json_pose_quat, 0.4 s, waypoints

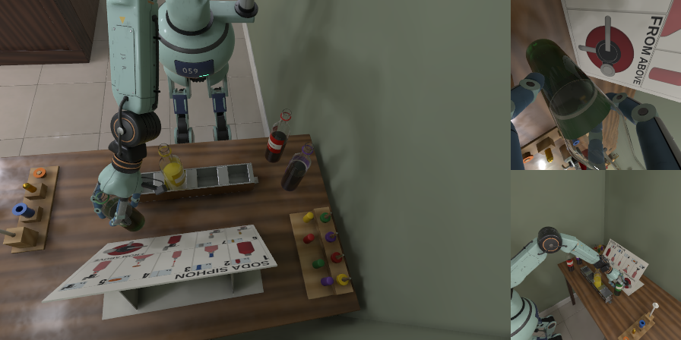R 645 -215 139, 48 -42 -77, 58 -51 64, 57, tips 0 -73 146, 16 9 150, -16 9 150. Base. Camera 876 44 811, -43 15 -89, 14 99 10
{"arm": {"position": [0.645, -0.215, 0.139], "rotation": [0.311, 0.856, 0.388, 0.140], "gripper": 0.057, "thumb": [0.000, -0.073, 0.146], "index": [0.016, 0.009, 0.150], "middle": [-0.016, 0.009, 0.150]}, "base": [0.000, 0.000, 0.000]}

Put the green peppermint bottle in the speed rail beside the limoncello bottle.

{"arm": {"position": [0.645, -0.214, 0.157], "rotation": [0.308, 0.853, 0.396, 0.142], "gripper": 0.037, "thumb": [0.000, -0.030, 0.143], "index": [-0.024, -0.014, 0.118], "middle": [0.023, -0.014, 0.118]}}
